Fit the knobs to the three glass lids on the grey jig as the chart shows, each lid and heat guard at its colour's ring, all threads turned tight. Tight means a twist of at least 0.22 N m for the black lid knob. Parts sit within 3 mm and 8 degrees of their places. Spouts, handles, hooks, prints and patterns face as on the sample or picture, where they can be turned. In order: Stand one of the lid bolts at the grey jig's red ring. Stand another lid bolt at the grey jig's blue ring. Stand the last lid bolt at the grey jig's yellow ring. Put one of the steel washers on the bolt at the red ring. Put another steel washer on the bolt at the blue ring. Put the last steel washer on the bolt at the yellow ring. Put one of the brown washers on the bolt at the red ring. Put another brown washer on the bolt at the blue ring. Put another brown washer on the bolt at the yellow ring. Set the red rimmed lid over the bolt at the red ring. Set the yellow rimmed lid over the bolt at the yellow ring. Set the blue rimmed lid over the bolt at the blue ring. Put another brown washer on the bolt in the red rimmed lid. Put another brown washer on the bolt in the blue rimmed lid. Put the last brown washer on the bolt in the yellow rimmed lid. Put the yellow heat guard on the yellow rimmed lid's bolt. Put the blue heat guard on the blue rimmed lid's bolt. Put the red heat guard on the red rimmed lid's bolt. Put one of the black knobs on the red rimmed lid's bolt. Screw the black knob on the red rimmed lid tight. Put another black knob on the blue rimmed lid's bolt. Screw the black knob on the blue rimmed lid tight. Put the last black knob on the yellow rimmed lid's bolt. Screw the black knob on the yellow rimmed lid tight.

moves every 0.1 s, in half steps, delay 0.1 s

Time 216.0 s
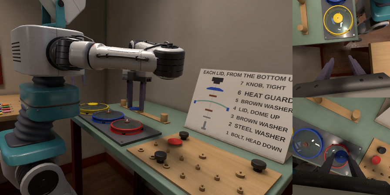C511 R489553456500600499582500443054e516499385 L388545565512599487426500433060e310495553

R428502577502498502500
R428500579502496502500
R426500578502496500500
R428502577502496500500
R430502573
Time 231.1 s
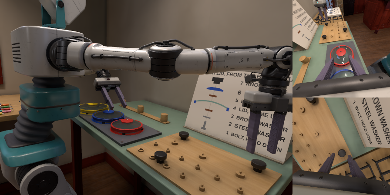C511 R588561377500600500600500507054e513499375 L471554464548564440422500437060e390518561

hold
hold
hold
R500512500
R500528502
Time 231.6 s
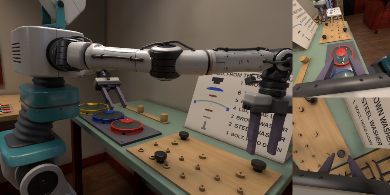C511 R588562378499600500600501507054e513499376 L471554464548564440422500437060e390518561

R502536502
R502536502
R502530502
R500522500
R500510500
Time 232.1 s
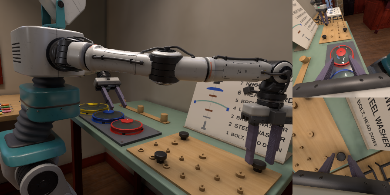C511 R588571378499600500600501507054e513503377 L471554464548564440422500437060e390518561

hold
hold
R500500500500500500478
hold
R500502500
hold
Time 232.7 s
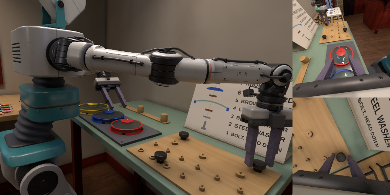C511 R588572378499600500600501507050e513503377 L471554464548564440422500437060e390518561

hold
hold
hold
R500502500500500500490
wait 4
R500488500
R500470500
R500440500
